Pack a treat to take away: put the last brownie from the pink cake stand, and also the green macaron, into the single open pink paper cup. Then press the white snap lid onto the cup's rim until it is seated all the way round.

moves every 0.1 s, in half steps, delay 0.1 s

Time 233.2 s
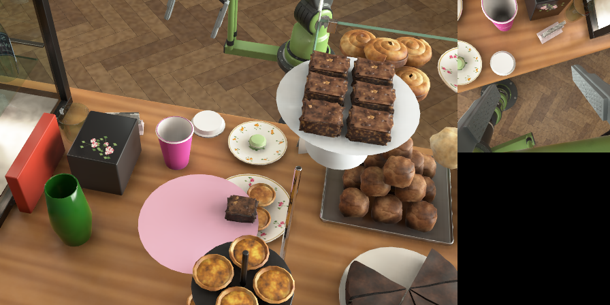C549 R483707528469593479407474524104

hold
R502502493498498501500
R504506481496494500500
R507514461489488500500
R511522438484482498497
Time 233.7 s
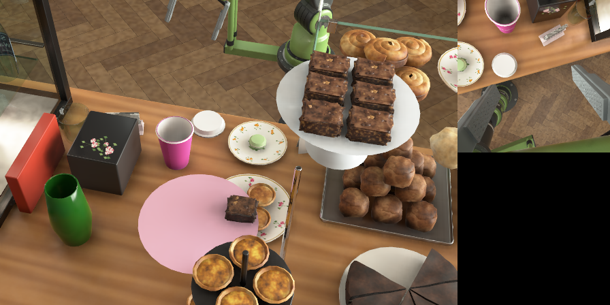C549 R484707526469592477406474522104

R516528419480478497500
R520530407475474497500
R520532402473472496500
R522532400472472494496
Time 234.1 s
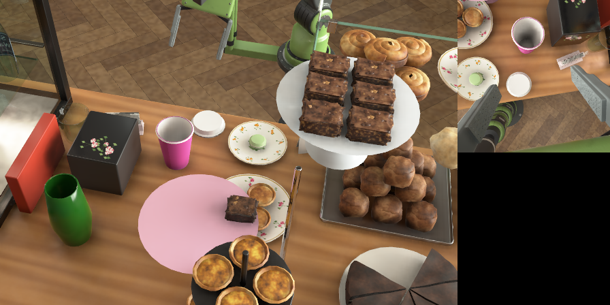C549 R487713510476588459403478511101

R522532400474472493500
R523532399474474493500
R523532399473472491500
R525532398472472489497
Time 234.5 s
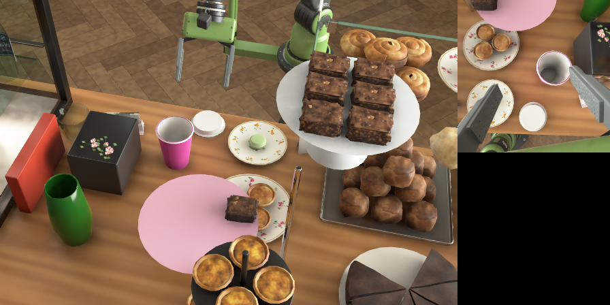C549 R491719490489580441401484496097

R525530398472472487500
R525530398472474487500
R525530398472474487500
R526530400473474487496
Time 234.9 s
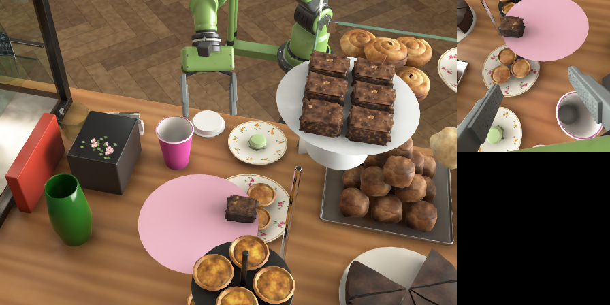C549 R496726470508568427403490480094

R528530399475474484500
R527530402474474482500
R526530405476474481500
R524528407476476483500
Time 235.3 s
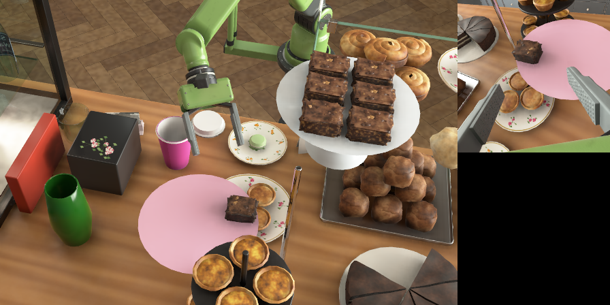C549 R501732451528554420407496464090

R522524419481480484500
R517518438484484487497
R511512462490490491497
R504504483
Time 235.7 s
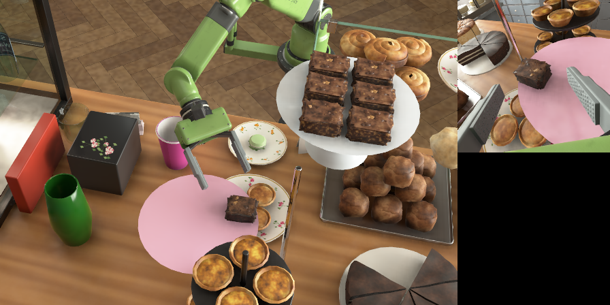C549 R505736436543541419412500453089

hold
hold
R500500500
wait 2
R502506495
R503514490
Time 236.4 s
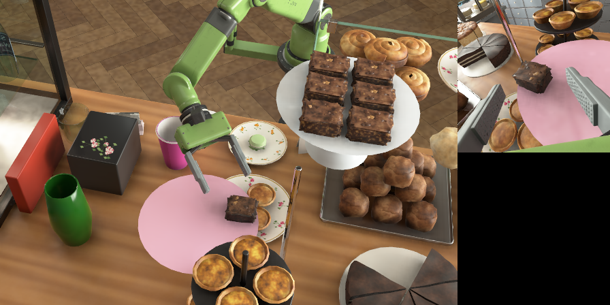C549 R506737435544539419412500452087

R508526482
R510532477
R512534476
R510530477
